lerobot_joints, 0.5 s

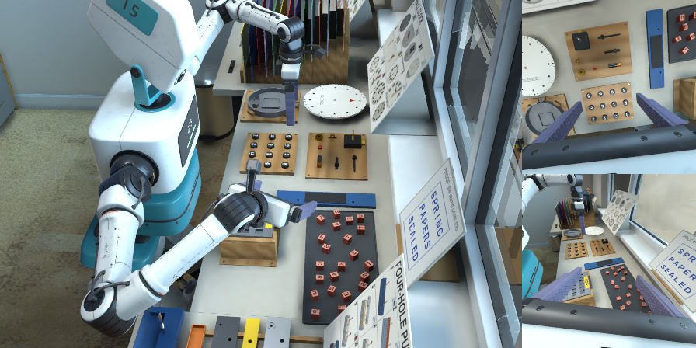R joints 38 79 -10 118 -51 69 -30, 405 -208 1053, 28 81 -52, 93 -37 -7, 128. L joints 140 65 -125 115 112 -93 44, 380 320 946, 0 0 -100, 0 -100 0, 128. Torso joints 254. Base. Camera 518 -1254 1958, -12 77 -62, 99 12 -5
{"right_j1.pos": 37.5, "right_j2.pos": 79.5, "right_j3.pos": -10.2, "right_j4.pos": 117.7, "right_j5.pos": -50.8, "right_j6.pos": 69.4, "right_j7.pos": -29.6, "right_grip.pos": 100, "left_j1.pos": 140.3, "left_j2.pos": 64.9, "left_j3.pos": -125.1, "left_j4.pos": 114.9, "left_j5.pos": 112.4, "left_j6.pos": -92.6, "left_j7.pos": 44.2, "left_grip.pos": 100, "t1.pos": 253.9, "forward.pos": 0.0, "left.pos": 0.0, "turn_left.pos": 0.0}

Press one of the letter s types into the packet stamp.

{"right_j1.pos": 61.7, "right_j2.pos": 58.8, "right_j3.pos": -37.3, "right_j4.pos": 109.9, "right_j5.pos": -63.3, "right_j6.pos": 79.4, "right_j7.pos": -9.6, "right_grip.pos": 100, "left_j1.pos": 140.5, "left_j2.pos": 64.8, "left_j3.pos": -124.9, "left_j4.pos": 114.6, "left_j5.pos": 112.7, "left_j6.pos": -93.0, "left_j7.pos": 44.1, "left_grip.pos": 100, "t1.pos": 251.2, "forward.pos": -0.2, "left.pos": 0.0, "turn_left.pos": 0.0}
